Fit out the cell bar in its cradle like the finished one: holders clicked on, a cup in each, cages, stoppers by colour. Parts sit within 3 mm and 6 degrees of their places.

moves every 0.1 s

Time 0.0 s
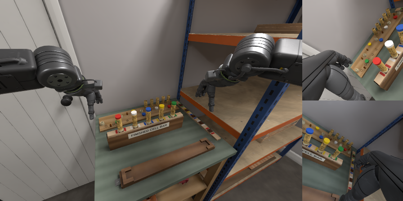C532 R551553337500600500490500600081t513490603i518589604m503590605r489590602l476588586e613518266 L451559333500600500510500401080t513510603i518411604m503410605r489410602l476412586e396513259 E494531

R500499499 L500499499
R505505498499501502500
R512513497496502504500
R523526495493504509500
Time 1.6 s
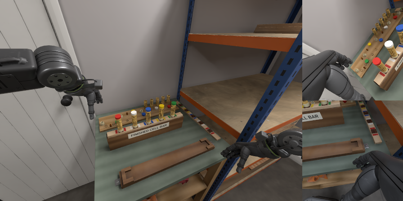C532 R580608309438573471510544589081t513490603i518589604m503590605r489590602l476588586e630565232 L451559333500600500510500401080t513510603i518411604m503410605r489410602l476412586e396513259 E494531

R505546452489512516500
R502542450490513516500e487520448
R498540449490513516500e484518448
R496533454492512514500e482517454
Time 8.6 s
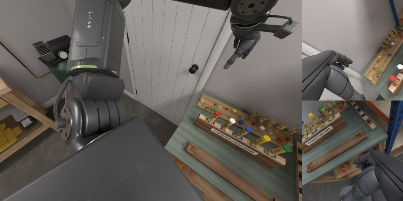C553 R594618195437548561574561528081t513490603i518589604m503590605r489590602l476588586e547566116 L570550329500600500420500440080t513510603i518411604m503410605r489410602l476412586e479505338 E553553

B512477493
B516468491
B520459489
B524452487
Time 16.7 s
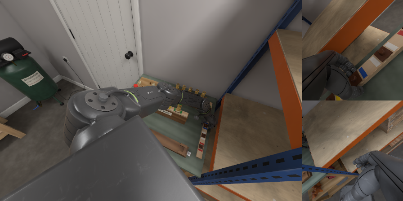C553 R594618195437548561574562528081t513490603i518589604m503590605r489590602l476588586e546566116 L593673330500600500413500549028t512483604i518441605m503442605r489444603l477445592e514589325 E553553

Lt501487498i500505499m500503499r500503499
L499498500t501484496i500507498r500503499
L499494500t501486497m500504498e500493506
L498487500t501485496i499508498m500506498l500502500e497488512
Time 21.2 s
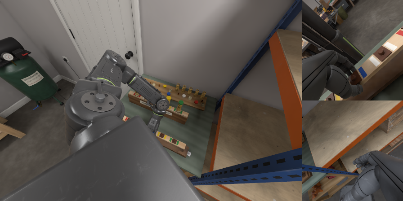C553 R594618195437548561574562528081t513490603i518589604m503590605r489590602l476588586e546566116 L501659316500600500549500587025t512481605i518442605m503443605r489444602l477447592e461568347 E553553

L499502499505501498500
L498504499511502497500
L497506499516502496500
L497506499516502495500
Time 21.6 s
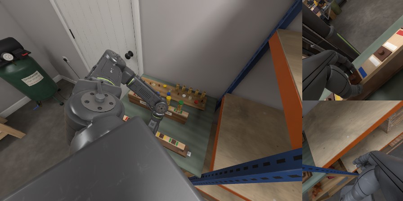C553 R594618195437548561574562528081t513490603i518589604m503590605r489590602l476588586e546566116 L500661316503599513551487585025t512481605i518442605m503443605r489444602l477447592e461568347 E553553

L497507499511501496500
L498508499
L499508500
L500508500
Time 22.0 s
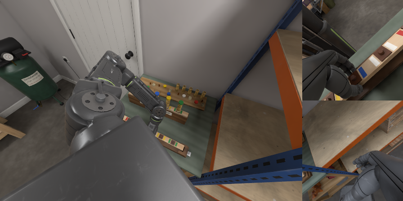C553 R594618195437548561574562528081t513490603i518589604m503590605r489590602l476588586e546566116 L500664316506598520551480584025t512481605i518442605m503443605r489444602l477447592e461568347 E553553

L501506499
L502503498t501484496
L503501496
L504500496
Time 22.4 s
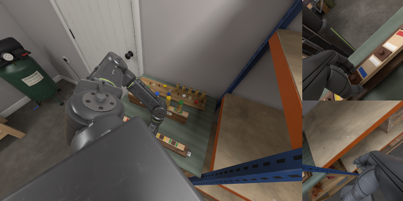C553 R594618195437548561574562528081t513490603i518589604m503590605r489590602l476588586e546566116 L501665316506598520551480584025t512481605i518442605m503443605r489444602l477447592e462570347 E553553

L503502497
L502503499
L501504499500500499500
L500503499
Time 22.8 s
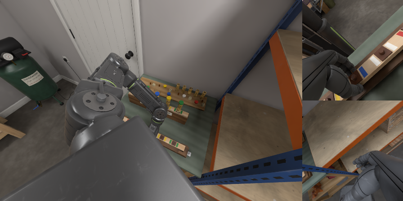C553 R594618195437548561574561528081t513490603i518589604m503590605r489590602l476588586e547566116 L502666315506598520551480584025t513481605i518442605m503443605r489444602l477447592e464570347 E553553

L499502497500500499500
L497502495499500499500
L496502494498500499500
L496502495495500501500
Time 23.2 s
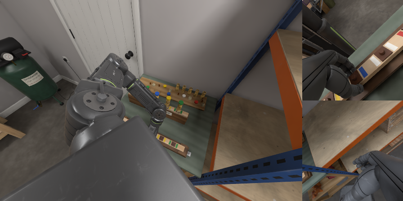C553 R594618195437548561574562528081t513490603i518589604m503590605r489590602l476588586e546566116 L501667314507598519551480584025t513481605i518443605m503444605r489444602l477447592e463571346 E553553

L497501497492500503500
L498502498489500505500
L498502500488500506500t499482495i500505499m500502499r501501500
L499502502487500506500
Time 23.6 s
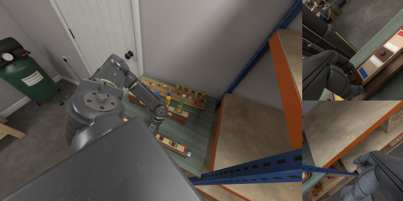C553 R594618195437548561574562528081t513490603i518589604m503590605r489590602l476588586e546566115 L500668314501600507552494585025t513483605i518444605m503445605r490445602l477447592e464572346 E553553

L500502503
L500501503495500501500
L500500502498500500500
hold
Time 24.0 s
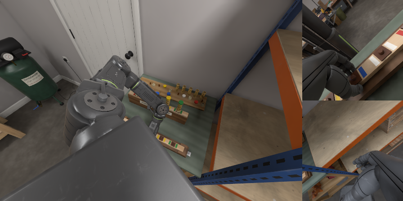C553 R594618195437548561574562528081t513490603i518589604m503590605r489590602l476588586e546566116 L501668315499600500552500586025t512480604i518442605m503443605r490444603l477447592e465573346 E553553

hold
hold
L499500500t500492498i500504499m500502499r500502500
Lt500501500i500501500m500501500r500501500
Li500499500m500499500r500499500l500499500
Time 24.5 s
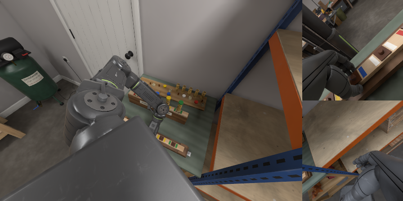C553 R594618195437548561574562528081t513490603i518589604m503590605r489590602l476588586e546566116 L501668315499600500552501586026t512481604i518442605m503442605r490443603l477447592e466573346 E553553

Lt500502500i500498500m500498500r500498500l500498500
Lt500501500i500497500m500497500r500497500l500497500
Lt500502500i500497500m500497500r500497500l500496500
Lt500505500i500494500m500494500r500491499l500489500
Lr500493499l500489500
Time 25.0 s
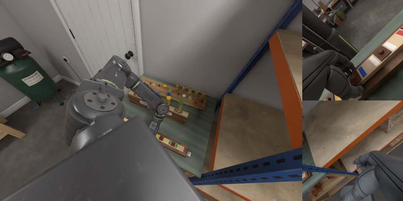C553 R594618195437548561574562528081t513490603i518589604m503590605r489590602l476588586e546566116 L501668315499600500552501586033t512484604i518438605m503438605r490439603l477441592e466573346 E553553

Lm500496500l500491500
Lt500501500
L499494499l500498500
L499484499
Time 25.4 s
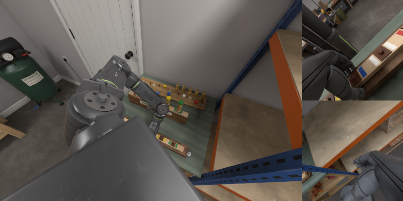C553 R594618195437548561574562528081t513490603i518589604m503590605r489590602l476588586e546566116 L501668315499600500552501586040t512487604i518434605m503434605r490434602l477432592e465573346 E553553

L500469500
L500454500500499500500e483475505
L501443499500497500500e479471504
L503437497500495500500e477471502
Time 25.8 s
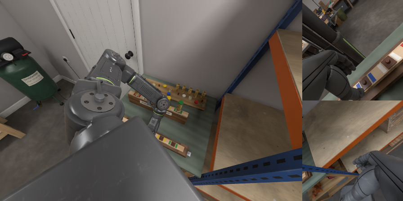C553 R594618195437548561574562528081t513490603i518589604m503590605r489590602l476588586e546566116 L501654315500600500551500586040t512487604i518434605m503434605r490434602l477432592e460565348 E553553

L506436495500493500500e478474500
L510436494500491500500e480477499
L514436492500488500500e484478499
L517437490500485500500
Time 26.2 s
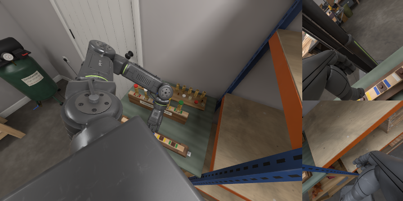C553 R594618195437548561574562528081t513490603i518589604m503590605r489590602l476588586e547566116 L504633314500600501542499591040t512487604i518434605m503434605r490434602l477432592e453557347 E553553

L520439489499482500500
L523443487499480500500
L524451487499481500500
L522461488499483500500
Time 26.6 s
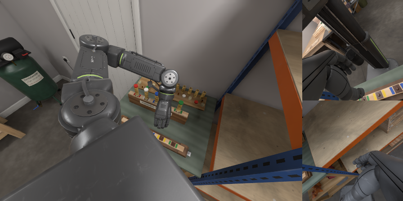C553 R594618195437548561574562528081t513490603i518589604m503590605r489590602l476588586e547566116 L512613310500600501522499598040t512487604i518434605m503434605r490434602l477432592e451552347 E553553

L516474491499487500500
hold
L502495497
L500498499
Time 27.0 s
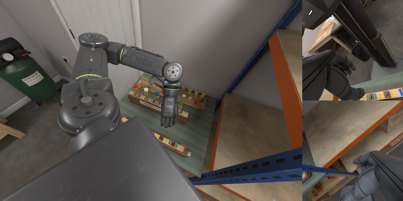C553 R594618195437548561574562528081t513490603i518589604m503590605r489590602l476588586e546566116 L516607307500600500511500599040t512487604i518434605m503434605r490434602l477432592e451551348 E553553

hold
hold
Lt500501500i500499500m500499500
Lt500506501i500493501m500496501r500505499l500501500
Lt500514501i501485501m501488501r500521489l502514498
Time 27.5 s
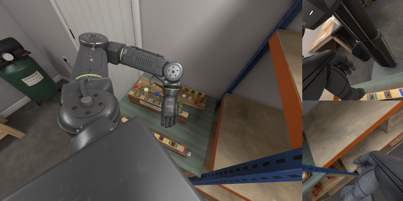C553 R594618195437548561574562528081t513490603i518589604m503590605r489590602l476588586e546566116 L516606307500600500510500599043t512488604i518432606m503433605r490434602l477432592e451551348 E553553

Lt500520500i502481500m502481501r501531473l505531485
Lt500518498i502484498m502480499r502527460l506534467
Lr501512466l504522464
Lr501503479l501506473
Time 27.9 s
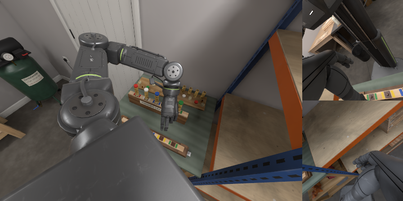C553 R594618195437548561574562528081t513490603i518589604m503590605r489590602l476588586e546566116 L516606307500600500510500599080t512509604i520412605m505412606r491467564l483468563e451551348 E553553

hold
Lr500500498
R499501500 L499502500r500500499l500499498
R499506500e500507500 L499507500l500500499e500506500
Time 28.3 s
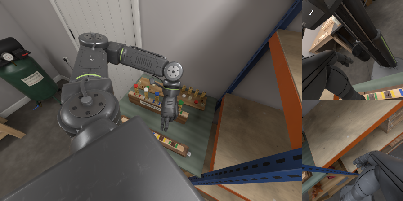C553 R594618195437548561574562528081t513490603i518589604m503590605r489590602l476588586e546566116 L516607307500600500510500599080t512511603i520411604m505410605r492466556l482467551e451551348 E553553

R499514500e500515500 L499514500l500500499e500513500
R499522499e500523500 L499522499e500521500
R499529499e501527500 L499529499e500527500
R499533499e501529500 L499533499e500530500
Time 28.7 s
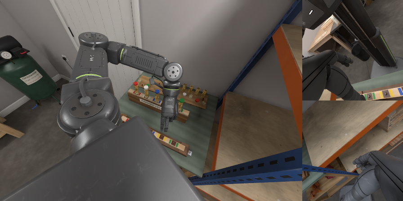C553 R594619195437548561574562528081t513490603i518589604m503590605r489590602l476588586e547566116 L516607307500600500510500599080t512511603i520411604m505410605r492467556l482467550e452551348 E553553

R499533500e501529500 L499533500e500530500
R499529500e501528500 L499529500e500529500
R499527500e500528500 L499528500e500528500
R499527500e500528500 L499527499e499528500
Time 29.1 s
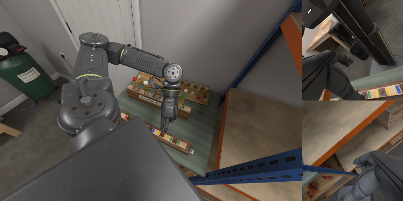C553 R594620195437548561574562528081t513490603i518589604m503590605r489590602l476588586e547566116 L516608307500600500510500599080t512511603i520411604m505410605r492467556l482467550e452551348 E553553

R499527500e500528500 L499527499e499527500
R499527499e500528500 L499527499e499528500
R499526499e500528500 L499526500e499528500
R499523499e498528500 L499523500e499527500
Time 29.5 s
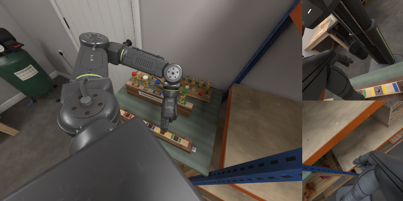C553 R594620195437548561574562528081t513490603i518589604m503590605r489590602l476588586e547566116 L516608307500600500510500599080t512511603i520411604m505410605r492467556l482467550e452551348 E553553

R499516500e498523500 L499516500e499521500
hold
hold
hold
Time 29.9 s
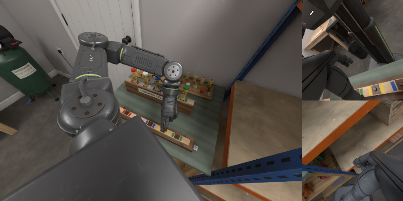C553 R594618195437548561574562528081t513490603i518589604m503590605r489590602l476588586e546566116 L516606307500600500510500599080t512511603i520411604m505410605r492467556l482467550e451550348 E553553

L501491501500497500500t501499500i500501500m500502500
L506482504501494500500t500493501i500506501m500507500
L516474513501488500500t500488501i500512501m500513500
L526473521500482500500t500485501i500513500m500513500
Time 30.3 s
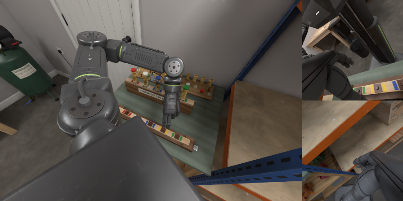C553 R594618195437548561574562528081t513490603i518589604m503590605r489590602l476588586e546566116 L518601309500600500504500600075t513505604i520417606m505417605r492467556l482467550e451549348 E553553

L534474527500478500500t500487500i500511500m500512500
R500500500 L538477530500477499500t500487500i500511500m500512500
L540480531500477499500t500486500i500512500m500512500
L541482532500477499500t500492500i500512500m500512500
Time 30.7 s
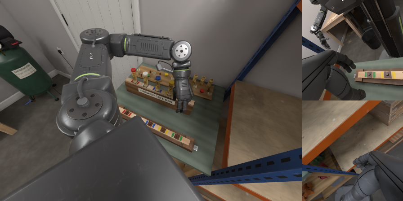C553 R594618195437548561574562528081t513490603i518589604m503590605r489590602l476588586e546566116 L531593319500600500478500598043t513489604i520432606m505432605r492467556l482467550e455548349 E553553

Re500501500 L541484532500476499500t500495500i500505500m500505500e521493505
L541487532501476500500t500497500i500504500m500505500
L542491533501476500500t500497500
L542494533501476500500t501500500m500501500
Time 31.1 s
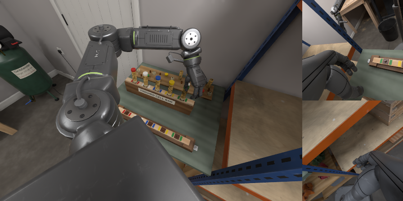C553 R594618195437548561574562528081t513490603i518589604m503590605r489590602l476588586e546566116 L545588330499600500452500588030t513483604i520439605m505440605r492467556l482467550e463546350 E553553

L543500534501477499500t500494499i500504499m500503499r500500499l501500499
L542505533501477499500t500499500i500501500m500501500
L542511533501476499500t500493499i500503499m500503499e527502501
L541515532501476499500t500501500i500498500m500499500e528501500
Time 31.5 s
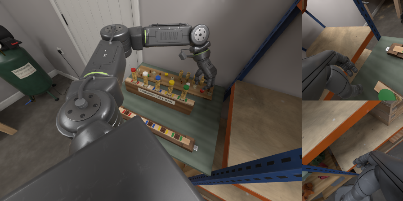C553 R594618195437548561574562528081t513490603i518589604m503590605r489590602l476588586e546566116 L560589341500600499430500571025t513480604i520442605m505442605r492467555l483467550e473546351 E553553

L540519532501476499500e529502499
L539522531501476499500m500498501
L538525531501476499500
L538527530501476499500r500500501
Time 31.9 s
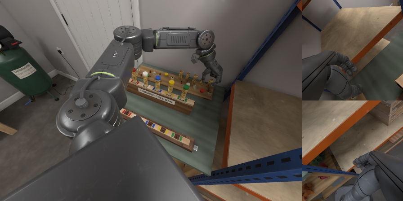C553 R594618195437548561574562528081t513490603i518589604m503590605r489590602l476588586e546566116 L574596352500600499413500549028t513481604i520440605m505440605r492467555l483467550e483547351 E553553

L537529529501476499500
L536531528501477500500
L534533527501477500500e537511490
L533536526501477500500
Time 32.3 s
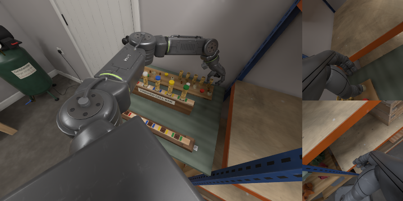C553 R594618195437548561574562528081t513490603i518589604m503590605r489590602l476588586e546566116 L587606362499600499403500523028t513481604i520440605m505440605r492467556l483467550e495552348 E553553

L530538524502476499500
L527540521502477499500
L519538515502480499500
L512533510501484500500
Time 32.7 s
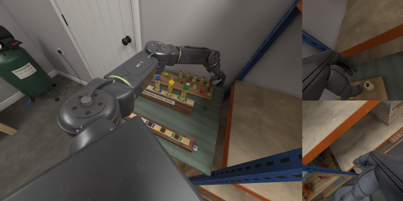C553 R594618195437548561574562528081t513490603i518589604m503590605r489590602l476588586e546566116 L596619370500600499400500497028t513481604i520440605m505440605r492467556l483467550e507558343 E553553

L505521505
hold
L499503500501499499500
hold
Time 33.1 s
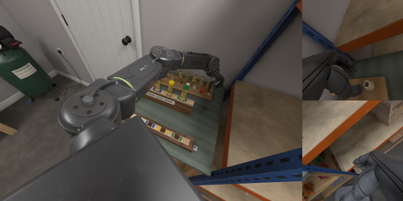C553 R594618195437548561574562528081t513490603i518589604m503590605r489590602l476588586e546566116 L598624371500600500401500489028t513481604i520440605m505440605r492467556l483467550e509560341 E553553

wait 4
L498499500
hold
hold
hold
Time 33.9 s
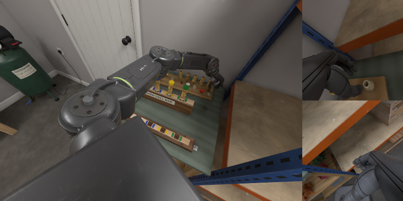C553 R594618195437548561574562528081t513490603i518589604m503590605r489590602l476588586e546566116 L598625371501600500401501489028t513481604i520440605m505440605r492467556l483467550e509560342 E553553

L498511500
L499522500
L499529499
L499526499
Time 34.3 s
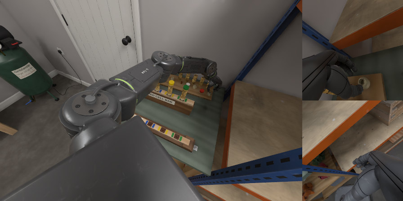C553 R594618195437548561574562528081t513490603i518589604m503590605r489590602l476588586e546566116 L598632371500600500401500489028t513481604i520440605m505440605r492467556l483467550e511564340 E553553

L499519500
L499512500
L498506500
hold
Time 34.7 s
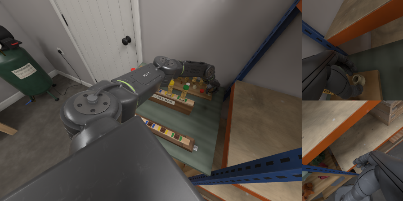C553 R594618195437548561574562528081t513490603i518589604m503590605r489590602l476588586e546566116 L598636371501600500401501489028t513481604i520440605m505440605r492467556l483467550e512568338 E553553

hold
Lt500498501i500501501m500503500
Lt500496501i500504501m500505500
Lt500496500i500504500m500505500
Lt500494500i500507500m500505500
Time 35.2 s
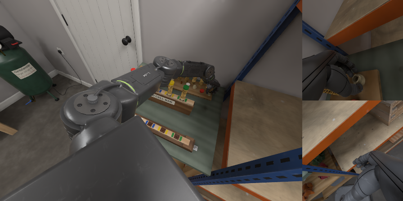C553 R594618195437548561574562528081t513490603i518589604m503590605r489590602l476588586e546566116 L598636371501600500401501489022t513478605i520443606m505444605r492467556l483467550e512568338 E553553

Lt500495500i500507500m500505500
Lt500496500m500505500
Lt500495500i500507500m500503500
Lt500500499i500507499m500500499
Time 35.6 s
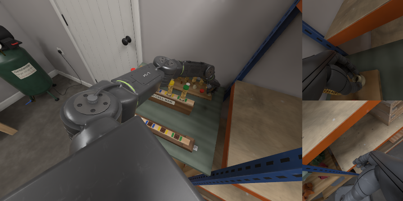C553 R594618195437548561574562528081t513490603i518589604m503590605r489590602l476588586e546566116 L598636371501600500401501489014t513475605i520449606m505448606r492467556l483467550e512568338 E553553

Lt500496499i500503499m500502499
Lt501491497i499504498m500504498r500499499
L499498499t501488497m500505499r500500497l500500498
L499490499500500501500t502490497
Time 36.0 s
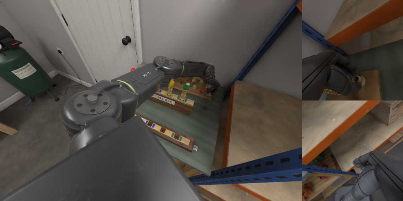C553 R594618195437548561574562528081t513490603i518589604m503590605r489590602l476588586e546566116 L598636371501600500401501489012t512474605i521450606m505448606r492466555l483467549e512568338 E553553

L498478499m500505498e495483508
L495463495500505501500t502492498i499505498m500506497r500500498l500500498e488474514
L489451489500511500500r500500498e477469519
L481447480499517500500t501491498r500500498l501500498e467469520
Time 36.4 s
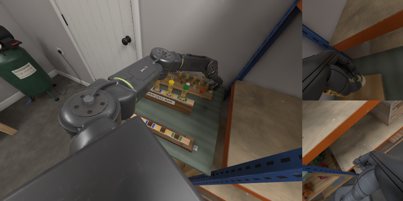C553 R594618195437548561574562528081t513490603i518589604m503590605r489590602l476588586e545566116 L597626370500600501400500493012t513474604i521450605m505448606r492467552l482467547e508560342 E553553

L473448471499520500500t501489497m500507497r500500498l501499498e460470520
L467454464499522500500t502488497i498505499r500500498
L463458460499523500500r500500498l500500498
L461462457499524500500r500499498l500500498
